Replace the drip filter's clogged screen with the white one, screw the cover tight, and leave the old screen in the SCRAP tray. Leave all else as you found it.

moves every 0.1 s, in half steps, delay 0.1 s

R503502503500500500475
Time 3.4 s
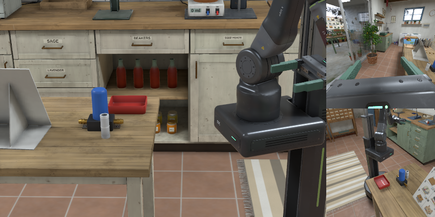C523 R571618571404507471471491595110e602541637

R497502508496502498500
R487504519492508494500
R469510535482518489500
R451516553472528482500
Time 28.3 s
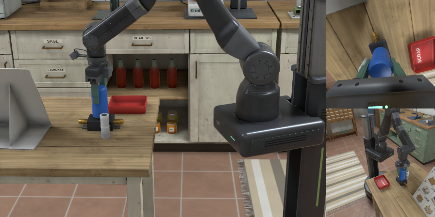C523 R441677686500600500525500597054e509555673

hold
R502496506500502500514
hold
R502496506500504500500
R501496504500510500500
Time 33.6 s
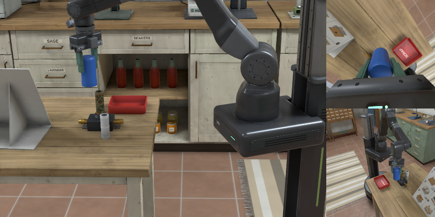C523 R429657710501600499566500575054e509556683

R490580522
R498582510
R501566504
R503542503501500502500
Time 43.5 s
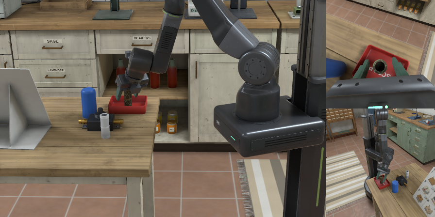C523 R460691732473579555589499545062e509559698

R506444474
R499450459500504500500
R492468441500508500500
R485484424500510500500
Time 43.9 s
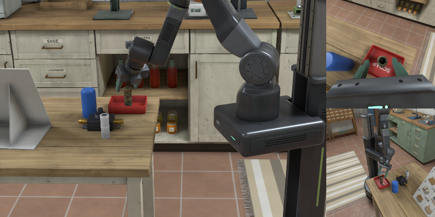C523 R461680726473579555590500544062e516552688

R480494412500512500500
R477500406500514500500
R477502406500514500500
R475500406500514500500
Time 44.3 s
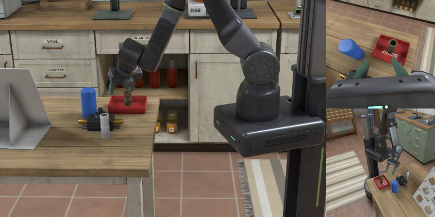C523 R456677707478579557593500536062e514551672

R475500406498514501500
R476502405497512500500
R477500409499512498500
R478500413500512500500
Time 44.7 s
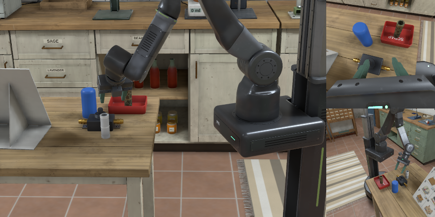C523 R451677685484579559596500527062e512554657

R481500429500510500500
R487500454498508501500
R493502477
hold
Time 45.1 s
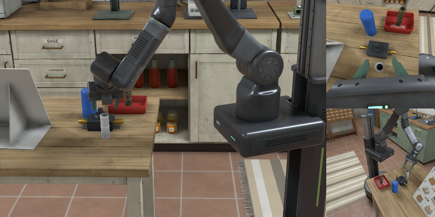C523 R446676669488579560598500519062e511557647

hold
hold
hold
hold
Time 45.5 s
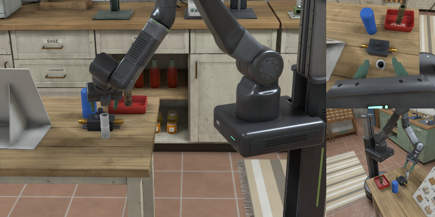C523 R446677668488580559598500519062e511558646

R498500504
hold
hold
hold
R502510506
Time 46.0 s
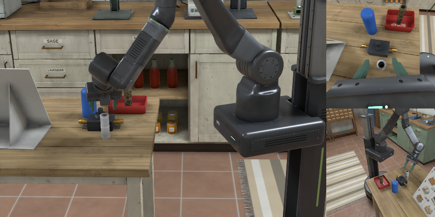C523 R446676668488580559598500519062e511558646

R501520507
R501538510
R499552511
R500558513
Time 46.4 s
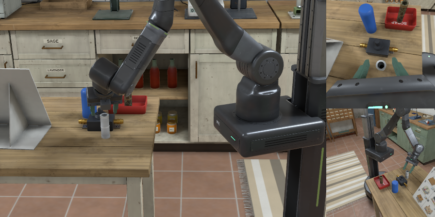C523 R446682669489580560598500519062e508560646

R500556513
R501542510
R501526507
R502512506
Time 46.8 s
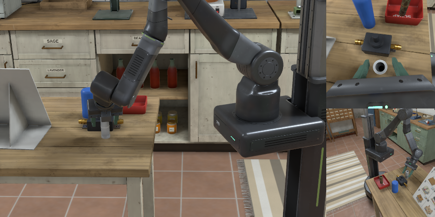C523 R445692671489579560598500519062e501567645

hold
hold
R500502503499500498464
hold
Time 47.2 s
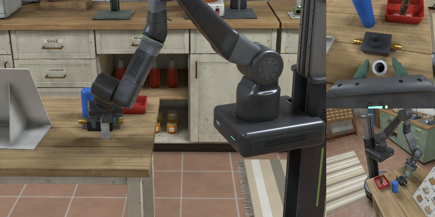C523 R445693671489580559598500519062e500567645

R501502502500500500500
R503500503
hold
hold
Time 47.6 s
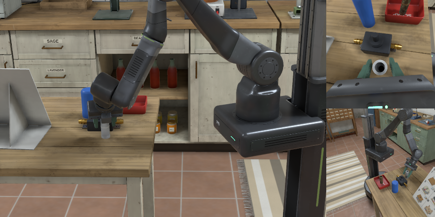C523 R445693671489580559598500519037e500567645

hold
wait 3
R500494503
R501482504
R500464506
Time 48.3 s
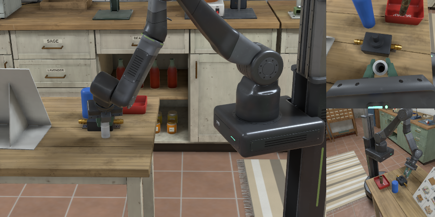C523 R445692671489580559598500519028e501567645

R499450508500498500500
R498448513500494500500
R496452520500488500500
R491462526500478500500
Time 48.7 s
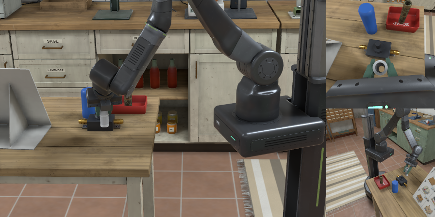C523 R445682673487580559598500522028e506561648

R488470532500472500500
R486476536500468500500
R486478536501466502500
R486480536500464500500
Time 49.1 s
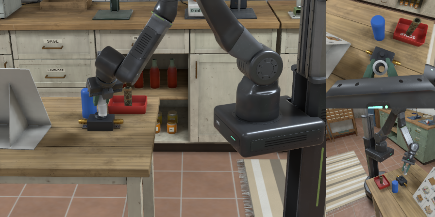C523 R442675679475580555591499542028e511555654

R486482536500464500500
R486482533498466501500
R488484532498468501500
R491490526500474500500
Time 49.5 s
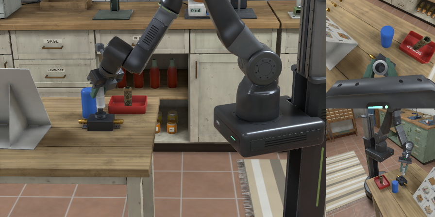C523 R439670686461580546577500564028e516551663

R494500521500480500500
R498510513
R501516507498496501500
R500514503
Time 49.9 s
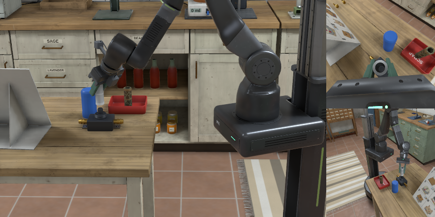C523 R437671689456580542568499573028e517549668

R501510504
hold
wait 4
R503504503
hold
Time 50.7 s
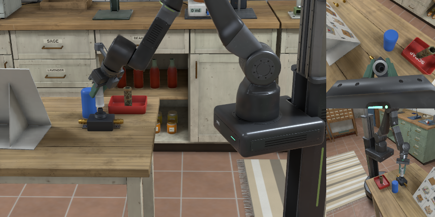C523 R437672689456580541568500573028e516550669

hold
hold
R503508503
R503512503
R503520503
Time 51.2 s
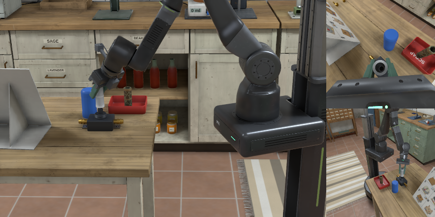C523 R437673689456580541568500573028e515550669

R503524503
R501528504
R501528504
R503520503
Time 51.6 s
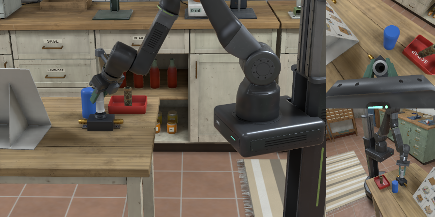C523 R437678689456580541568500573028e512553670

R504512505
R504508505
hold
hold
R503508503500500500534
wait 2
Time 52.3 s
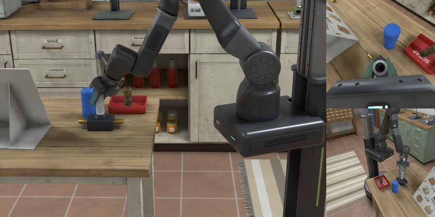C523 R437679689456580541568500573028e510554670

hold
hold
hold
hold
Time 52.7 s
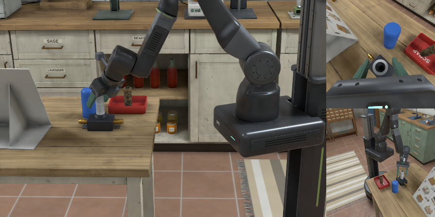C523 R437680689456580541568500573062e510554670

hold
R503496503
R504484502
R507466499
R509446498499498498500
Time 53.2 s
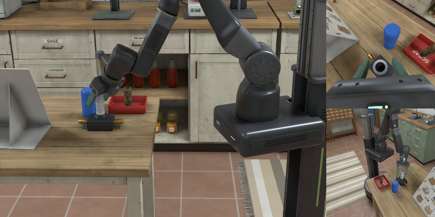C523 R437678689456580541568500573062e511553670

R507440505498498494523
R500450516494494490500
R494470521491492487500
R492488525490492485500
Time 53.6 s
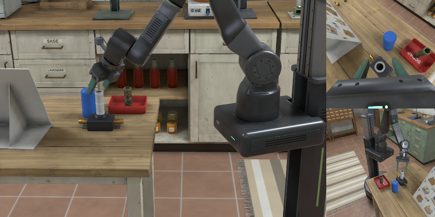C523 R438666690458582538566499575062e521547668

R491500526490492485500
R491502526491492487500
R488500532490492482500
R484500543486488475500
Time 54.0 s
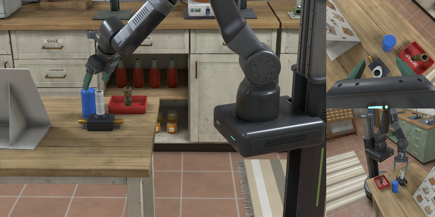C523 R436665694465589529561498579085e521547670

R481500548481484472500
R479500549481484472500
R481500548481484472500
R481502545481484472500
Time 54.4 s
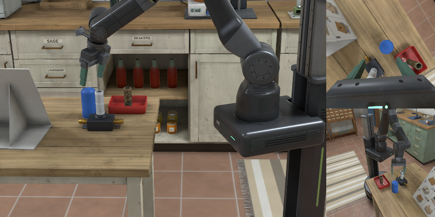C523 R432664704480597515552497585085e515551677

R486506541483486475500
R489512533487490482500
R493520522492492488500
R498530513
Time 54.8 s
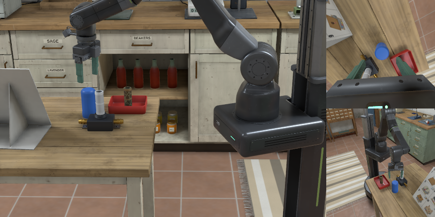C523 R428665712497600502543499590085e506559684

R501530507499500498500
R503522503
R501512504
hold
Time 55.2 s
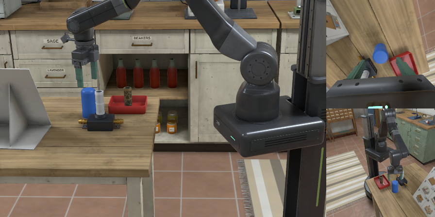C523 R427670713500600500542500591085e502562686

hold
R501502502
hold
hold
R503510503
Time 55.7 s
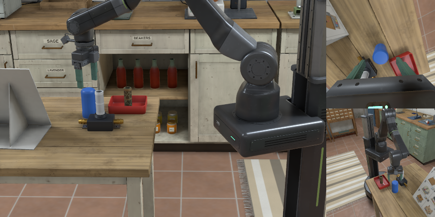C523 R427671713500600500542500591085e502563686

R503522503
R501542504
R500556503
R501562502
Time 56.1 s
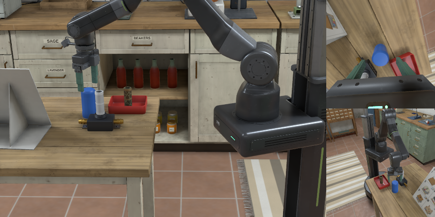C523 R427675713500600500542500591085e500565686

R501560502500498500500
R503546503
R503530503
hold
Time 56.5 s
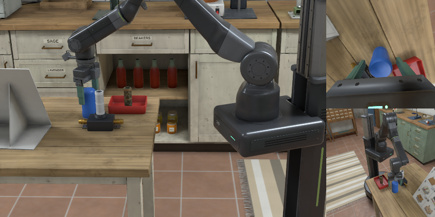C523 R427687713500600500541500591085e495570687

hold
R501502502498500501460
R501502502498500501460
R501502504500500500460
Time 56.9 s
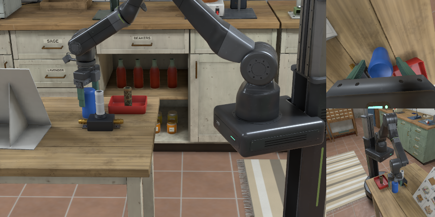C523 R427689713500600500541500591085e495571687

R501502504500500500460
R501502502499500498460
R501502502499500498490
R501502502500500500490
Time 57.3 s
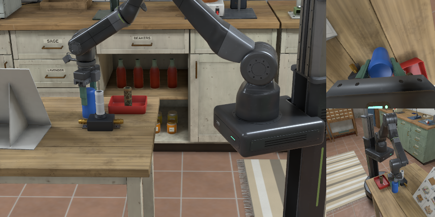C523 R427689713500600500541500591053e494571688

R503502503500500500490
hold
hold
hold
hold
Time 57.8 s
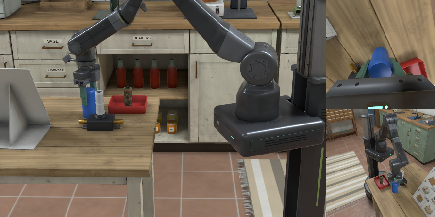C523 R427689713500600500541500591053e494571688

hold
R500486503
R500468503
R501438502
R504412502
R504398499
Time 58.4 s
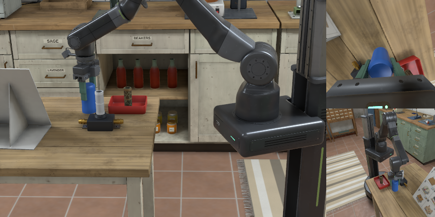C523 R427682713500600500541500591053e497567687

R505402493500498500500
R513414478500494500500
R523426462500490500500
R531440441500484500500
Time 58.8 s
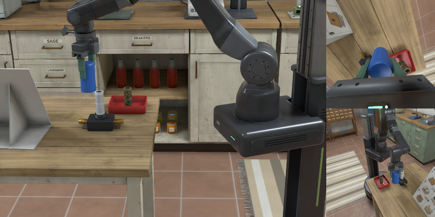C523 R429661711500600500539500592053e507558684

R538454428499480498500
R543470421497480500500
R541484425498482501500
R531510444500486500500
